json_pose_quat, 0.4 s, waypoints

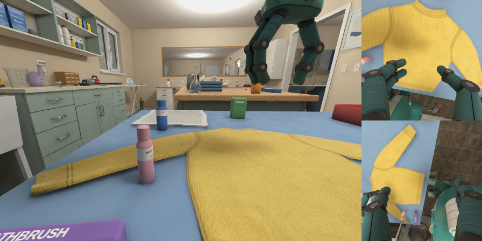R 220 -352 300, -1 0 -100, -100 -2 1, 126, tips 0 -75 146, 12 74 147, -12 74 147. L 433 -225 157, 0 1 -100, 2 -100 -1, 62, tips 0 40 146, 12 -39 147, -12 -39 147. Base. Head -7 15. Camera 187 -12 146, 96 -12 -26, -13 -99 0
{"right": {"position": [0.220, -0.352, 0.300], "rotation": [0.002, 0.712, -0.702, -0.002], "gripper": 0.126, "thumb": [0.000, -0.075, 0.146], "index": [0.012, 0.074, 0.147], "middle": [-0.012, 0.074, 0.147]}, "left": {"position": [0.433, -0.225, 0.157], "rotation": [0.006, -1.000, -0.012, 0.002], "gripper": 0.062, "thumb": [0.000, 0.040, 0.146], "index": [0.012, -0.039, 0.147], "middle": [-0.012, -0.039, 0.147]}, "base": [0.000, 0.000, 0.000], "head": [-0.129, 0.262]}

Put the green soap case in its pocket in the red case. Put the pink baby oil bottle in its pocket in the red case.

{"right": {"position": [0.223, -0.352, 0.299], "thumb": [0.000, -0.071, 0.146], "index": [0.012, 0.070, 0.147], "middle": [-0.012, 0.070, 0.147]}, "left": {"position": [0.434, -0.224, 0.157], "rotation": [0.006, -1.000, -0.016, 0.002], "gripper": 0.058, "thumb": [0.000, 0.036, 0.146], "index": [0.012, -0.035, 0.147], "middle": [-0.012, -0.035, 0.147]}, "head": [-0.141, 0.261]}
